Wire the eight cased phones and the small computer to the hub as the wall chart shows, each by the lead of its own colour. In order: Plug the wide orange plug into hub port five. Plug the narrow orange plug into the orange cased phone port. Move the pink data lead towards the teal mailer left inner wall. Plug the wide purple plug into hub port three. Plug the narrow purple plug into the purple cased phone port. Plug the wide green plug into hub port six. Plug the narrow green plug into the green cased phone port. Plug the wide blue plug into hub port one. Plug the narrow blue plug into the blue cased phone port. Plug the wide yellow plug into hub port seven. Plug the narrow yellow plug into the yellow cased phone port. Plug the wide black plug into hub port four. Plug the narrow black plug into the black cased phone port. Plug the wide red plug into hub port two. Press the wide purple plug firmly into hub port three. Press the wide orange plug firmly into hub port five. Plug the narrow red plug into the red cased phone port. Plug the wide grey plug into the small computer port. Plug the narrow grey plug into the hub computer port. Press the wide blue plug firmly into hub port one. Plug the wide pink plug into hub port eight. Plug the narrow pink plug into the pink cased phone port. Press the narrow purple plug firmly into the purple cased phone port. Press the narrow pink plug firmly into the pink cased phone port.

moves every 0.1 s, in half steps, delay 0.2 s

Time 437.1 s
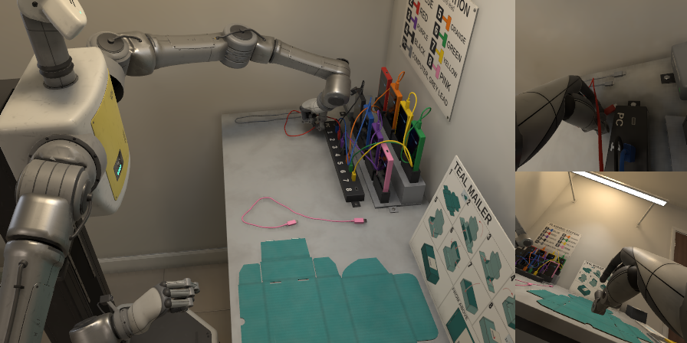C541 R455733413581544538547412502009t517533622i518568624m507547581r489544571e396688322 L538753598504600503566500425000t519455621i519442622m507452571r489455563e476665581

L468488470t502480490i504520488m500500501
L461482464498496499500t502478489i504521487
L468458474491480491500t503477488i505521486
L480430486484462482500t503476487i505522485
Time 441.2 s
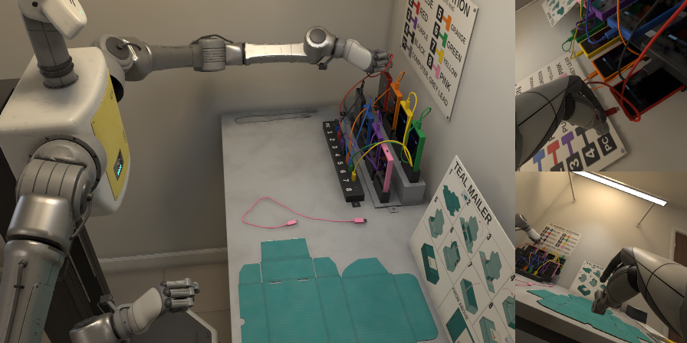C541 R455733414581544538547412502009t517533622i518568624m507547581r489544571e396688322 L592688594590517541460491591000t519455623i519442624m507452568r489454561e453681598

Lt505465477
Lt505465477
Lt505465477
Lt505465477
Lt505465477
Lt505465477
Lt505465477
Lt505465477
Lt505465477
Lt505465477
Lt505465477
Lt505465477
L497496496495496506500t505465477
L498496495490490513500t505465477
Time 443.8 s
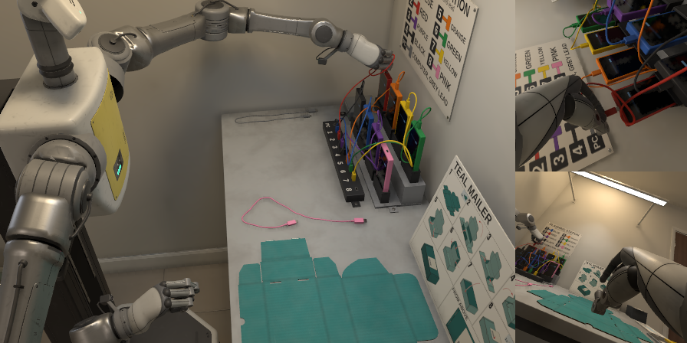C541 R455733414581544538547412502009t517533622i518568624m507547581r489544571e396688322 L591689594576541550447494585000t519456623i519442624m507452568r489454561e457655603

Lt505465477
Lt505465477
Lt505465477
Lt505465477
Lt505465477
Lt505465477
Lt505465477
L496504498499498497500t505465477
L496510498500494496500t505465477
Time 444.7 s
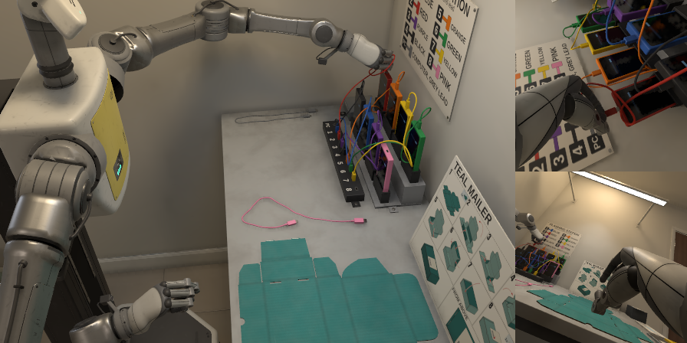C541 R455733413581544538547412502009t517533622i518568624m507547581r489544571e396688322 L591689593576542550447494585000t519456623i519442624m507452568r489454561e457655603

L495514496500494496500t505465477
L497516496501498498500t505465477
L497520496t505465476
L498524499t505465476
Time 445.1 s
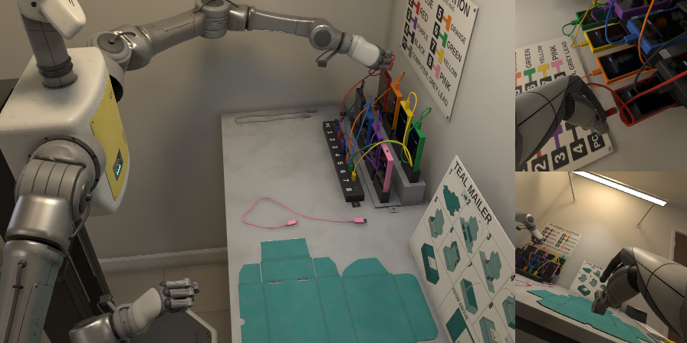C541 R455733413581544538547412502009t517533622i518568624m507547581r489544571e396688322 L591689593576539553444496583000t519456623i519442624m507452568r489454561e457652603

L498526499t505464476
Lt505464476
L499526497t505464476
Lt505464476
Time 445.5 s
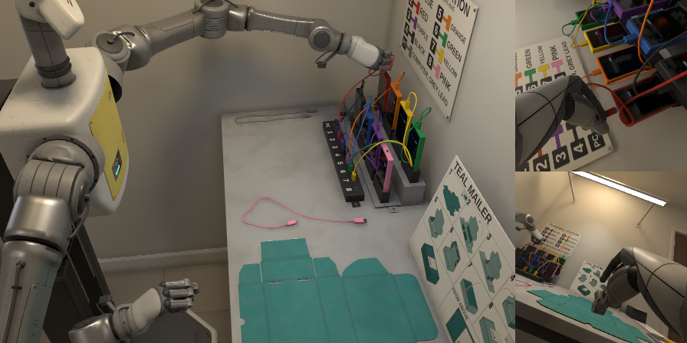C541 R455733413581544538547412502009t517533622i518568624m507547581r489544571e396688322 L591690594576539553444496583000t519456623i519442624m507452568r489454561e457653603

Lt505464476
L499522497t505464476
L499516497t505464476
L499508497t505464476
L498502499t505464476
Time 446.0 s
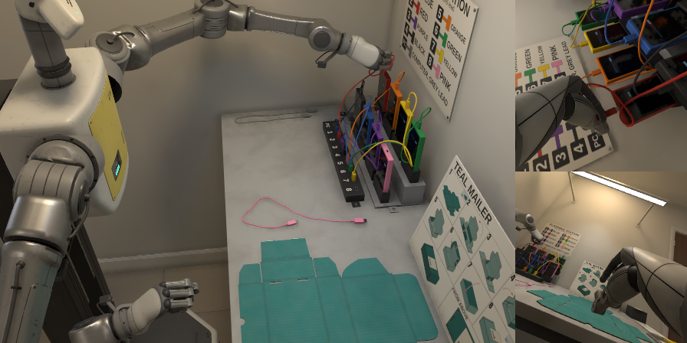C541 R455733413581544538547412502009t517533622i518568624m507547581r489544571e396688322 L591690593576539553444495583000t519456623i519442624m507452568r489454561e458653603

L498494499t505465476
L496488498t505465476
L496486498t505465476
Lt505465476
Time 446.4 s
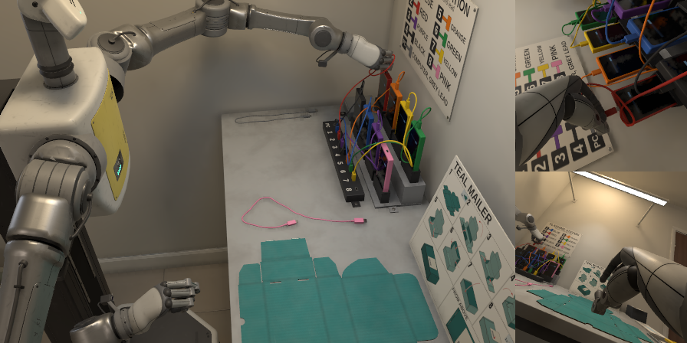C541 R455733414581544538547412502009t517533622i518568624m507547581r489544571e396688322 L591689593575540552445495583000t519456623i519442624m507452568r489454561e457651603

Lt505465476
Lt505465476
Lt505465476
L497498496t505465476
Lt505465476
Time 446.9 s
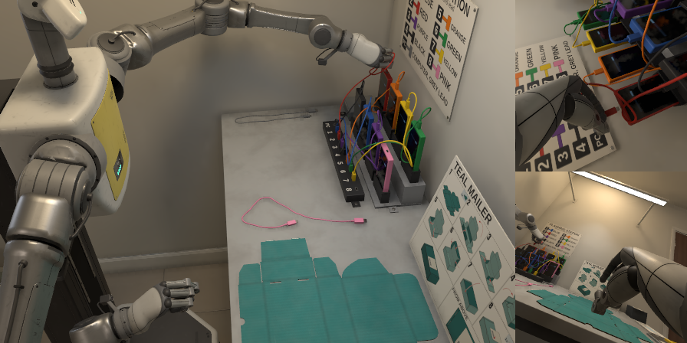C541 R455733413581544538547412502009t517533622i518568624m507547581r489544571e396688322 L591688593575540552445495583000t519456623i519442624m507452568r489454561e457650603

Lt505465476
L498498499500500496500t505465476
L498504499502498481500t505465476
Re500500500 L499510497504498469500t505465476e503486499
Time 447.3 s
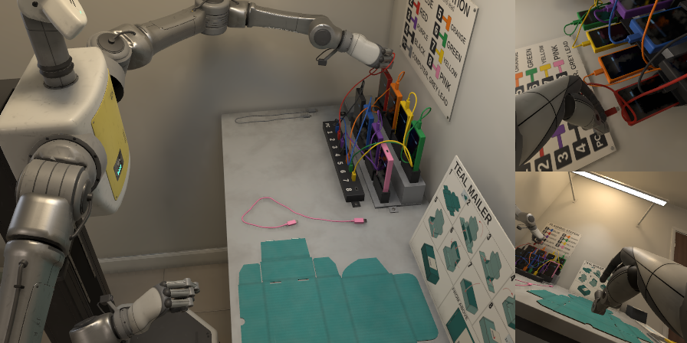C541 R455733413581544538547412502009t517533622i518568624m507547581r489544571e396688322 L591688593576539552445495583000t519456623i519442624m507452568r489454561e457650603

L498506499503500475500t505465476e506484496
L498500499t505465476
L496502498t505465476
L496506498t505465476
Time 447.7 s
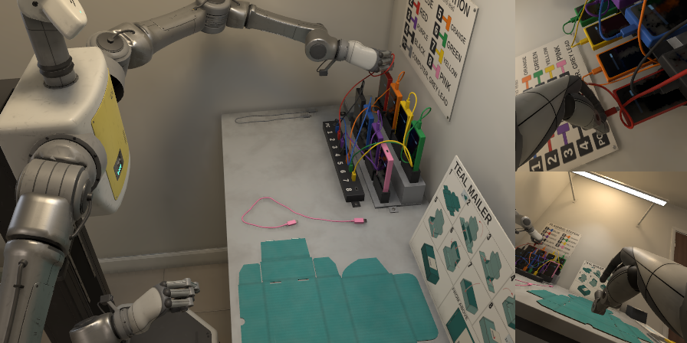C541 R455733414581544538547412502009t517533622i518568624m507547581r489544571e396688322 L592689594580526553444503583000t519456623i519442624m507452568r489454561e457648603

L496506498t505465476
Lt505465476
Lt505465476
Lt505465476
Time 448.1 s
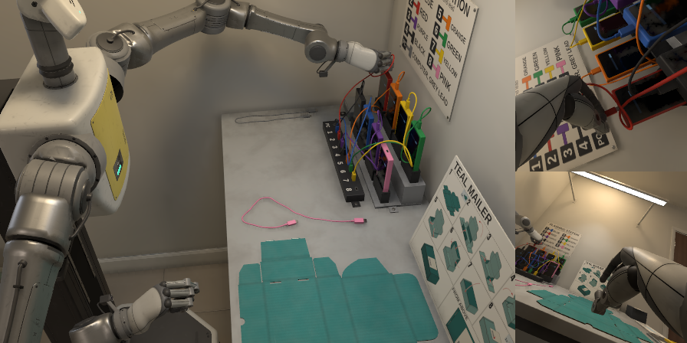C541 R455733413581544538547412502009t517533622i518568624m507547581r489544571e396688322 L592689593581526553444503583000t519456623i519442624m507452568r489454561e457649603

Lt505465476
L496506498503500499500t505465476
L496510498t505465476
L496514498t505465476
L496518498t505465476
L498522499t505465476
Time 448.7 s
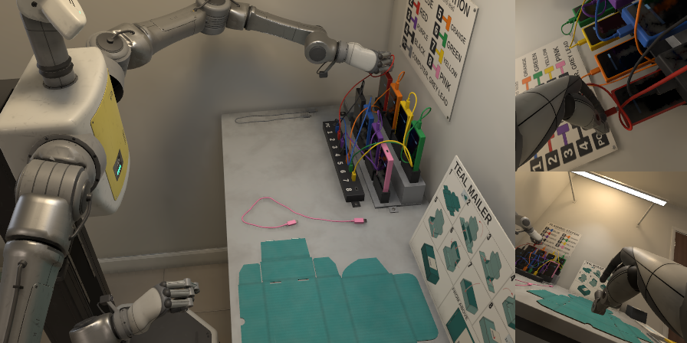C541 R455733413581544538547412502009t517533622i518568624m507547581r489544571e396688322 L592690593581524554444503583000t519456623i519442624m507452568r489454561e457650603

L498524499t505465476
Lt505465476
Lt505464476
Lt505464476
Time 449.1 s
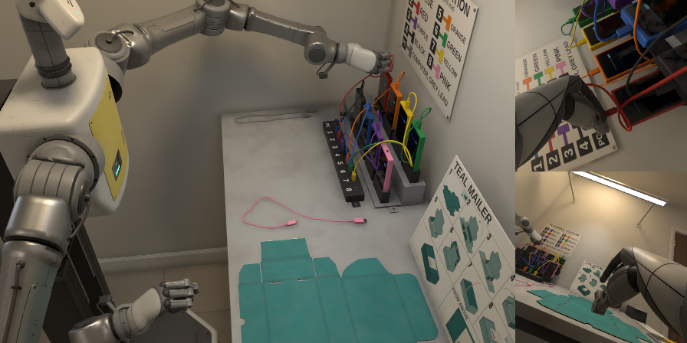C541 R455733413581544538547412502009t517533622i518568624m507547581r489544571e396688322 L591690593581523554444503583000t519456623i519442624m507452568r489454561e458650603

Lt505464476
L498524499t505464476
L498526499t505464476
Lt505464476
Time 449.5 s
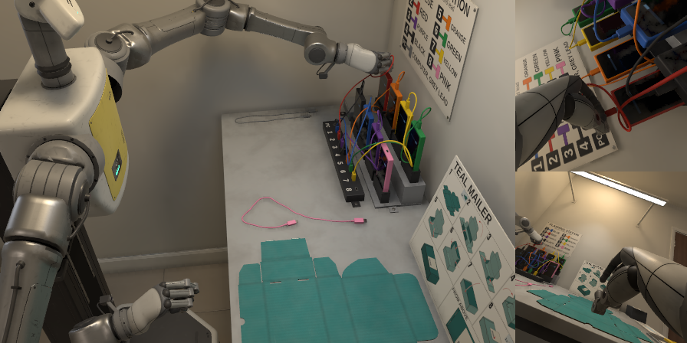C541 R455733413581544538547412502009t517533622i518568624m507547581r489544571e396688322 L591690593581523554444503583000t519456623i519442624m507452568r489454561e458650603

L500528500t505464476
L502530501t505464476
L499530502t505464476
L496526503t505464476i508532473
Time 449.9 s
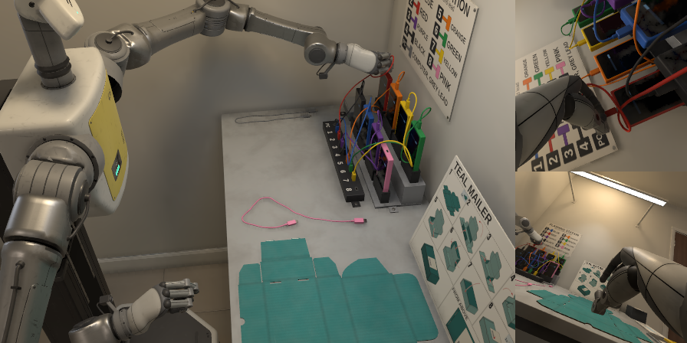C541 R455733413581544538547412502009t517533622i518568624m507547581r489544571e396688322 L592690593581523554444503583000t519456623i519442624m507452568r489454561e458650603

Lt505464476
L497528501t505464476
Lt505464476
Lt505464476
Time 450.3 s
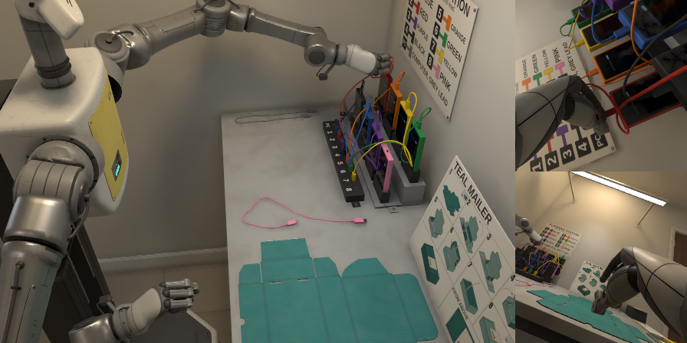C541 R455733413581544538547412502009t517533622i518568624m507547581r489544571e396688322 L591691593581523554444503583000t519456623i519442624m507452568r489454561e458651603

Lt505464476
Lt505464476
L497526501t505466478
L498512499t504474484i506524482m500500502r500500502
L498500499t501493494i502507494m499501504r500501506
L498496499t499507499i499493500m499501510r500500507
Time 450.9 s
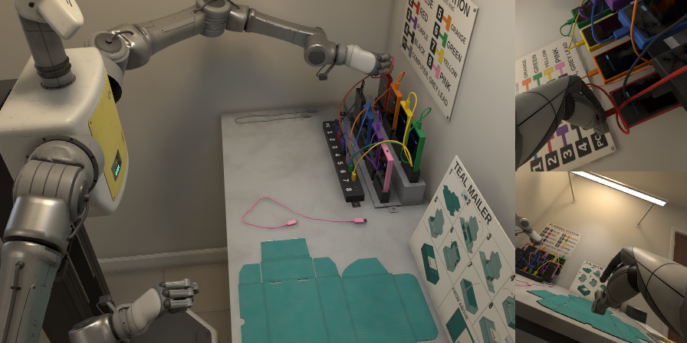C541 R455733413581544538547412502009t517533622i518568624m507547581r489544571e396688322 L591691593581523554444503583000t519456623i519442624m507452568r489454561e458651603

L496496498500502500500t499509499i499491500m500501506r500503508
L488494492t498510501i498490502m500500504r500501505e491508505
L479490488t499506501i499495501m500500502r500502503e484514510
L471488482t500501500m500500503r500500501e483488512
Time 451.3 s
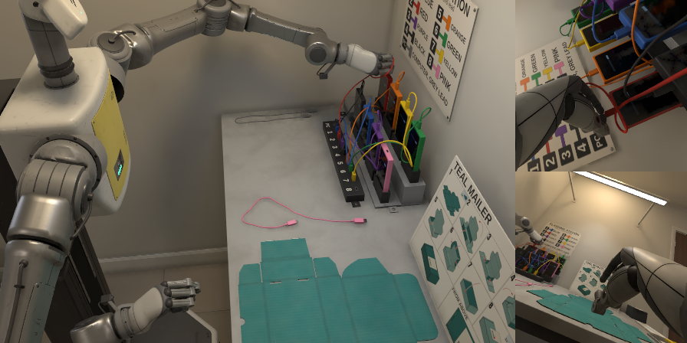C541 R455733414581544538547412502009t517533622i518568624m507547581r489544571e396688322 L592691593581524553445502583002t518462622i519436623m507453576r489456569e457651604

L463488476m500500503e485464513
L455484468i500501500m500500504
L447486467499498497500t500499500m500499504
L441490470492490489500m500499502
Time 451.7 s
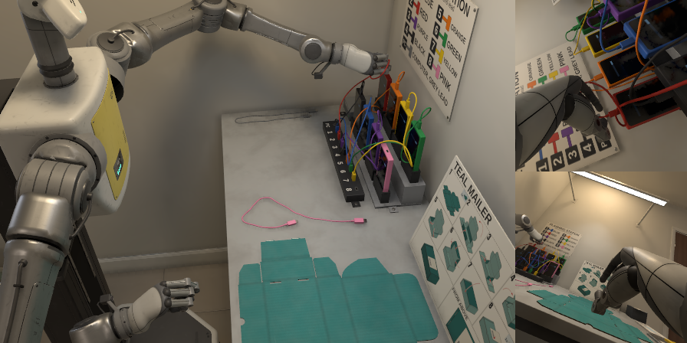C541 R455733414581544538547412502009t517533622i518568624m507547581r489544571e396688322 L585689589581525553445502583006t517465622i518433624m507453579r489457571e453645607

L440498477486484482500
L459502488491488487500m500500499
L484500497496496494500
L498500499
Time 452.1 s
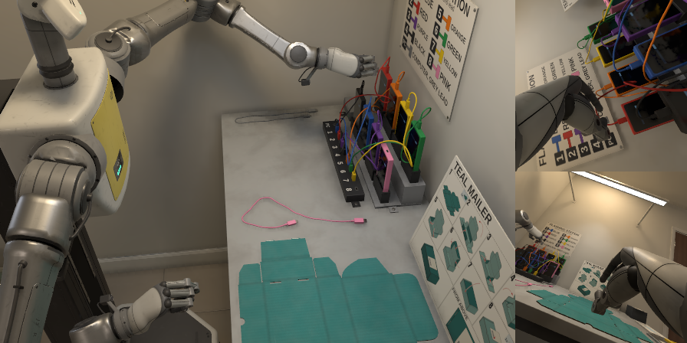C541 R455733413581544538547412502009t517533622i518568624m507547581r489544571e396688322 L575687584579522557440511579005t517465622i518434624m507453581r489457571e449642609

hold
hold
hold
L464506496489484490500t500498500i500502500e496504503
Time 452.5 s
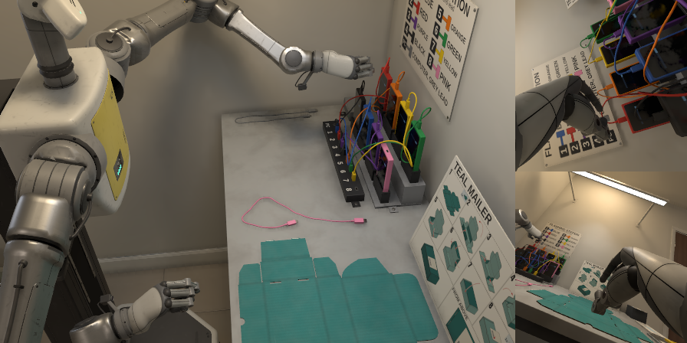C541 R455733414581544538547412502009t517533622i518568624m507547581r489544571e396688322 L573688584579521558439513578005t517465622i518434624m507453581r489457571e448642610

L431518496478466485500i500503500
L417532508476454489500t501491497i502509496m500500498r500500499
L419544522479450497500t500499500i500502500m499500500r500500501
L428554535484448506500t500499500i500502500r500500501e504528497
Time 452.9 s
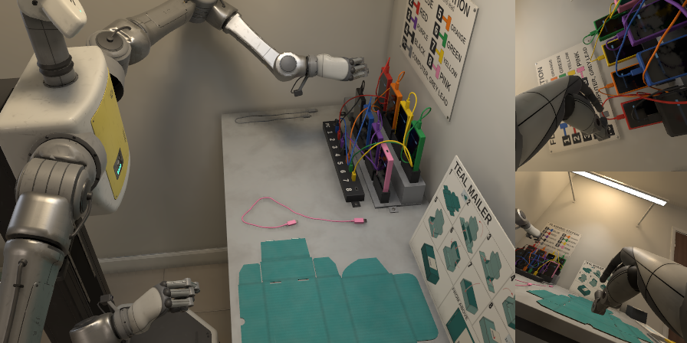C541 R455733414581544538547412502009t517533622i518568624m507547581r489544571e396688322 L567689583573522564432523570003t517463622i518435624m507453580r489457571e446643611

L436562547488450512500t501489496i502511495m500500499r500500498e510526493
L442568557490454517500t500500501i500500501m500500501r500500499e507526494
L448570564489456519500t500495499i501505498m500500499e501522498
L454576571487460523500t499504502i499495502m500500501r500500501e501520498
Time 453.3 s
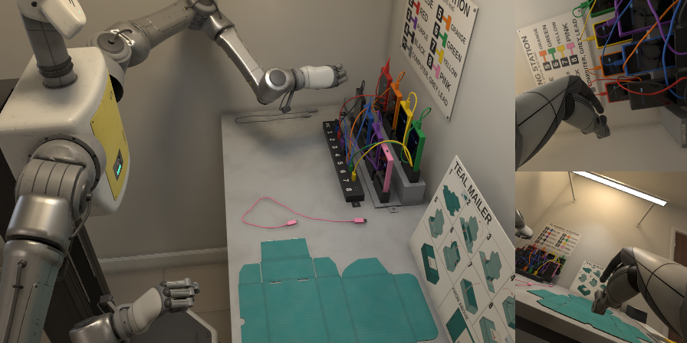C541 R455733413581544538547412502009t517533622i518568624m507547581r489544571e396688322 L549703593543535584410527535000t519456620i520443621m507453579r489456570e446650611

L463580575485464522500i499497501r500500501e501518498
L472582579481468522500
L480586581475472519500
L487586580471478515500
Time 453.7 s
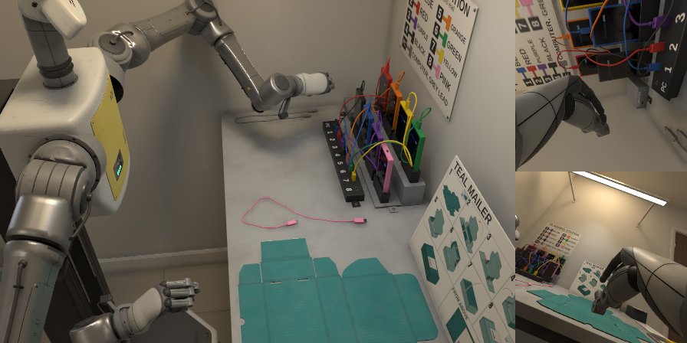C541 R455733413581544538547412502009t517533622i518568624m507547581r489544571e396688322 L539720608513548587401514507000t518459622i519439623m507453580r489457571e445654611

L490588577468484512500
L495578568465490508500e488516503
L497568554465496504500e488512503
L501552536470500499500e495512502
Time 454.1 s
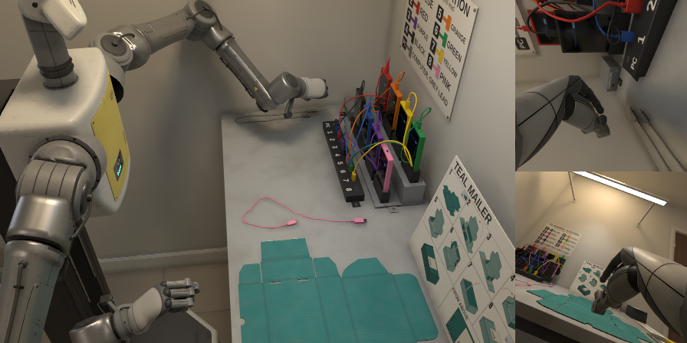C541 R455733413581544538547412502009t517533622i518568624m507547581r489544571e396688322 L536737622495563578400503491000t518460622i519439624m507453580r489457571e444658611

L501536521477500498500
L500516509
L498502504496500498500
L499498497
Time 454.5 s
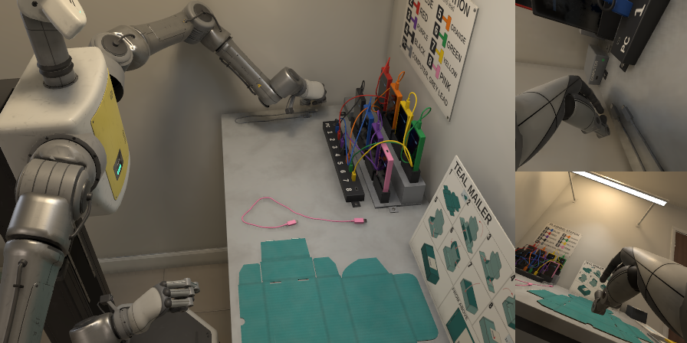C541 R455733414581544538547412502009t517533622i518568624m507547581r489544571e396688322 L537750631493578562401499489000t518460622i519439624m507453580r489457571e442661611

hold
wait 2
L498500499
hold
hold
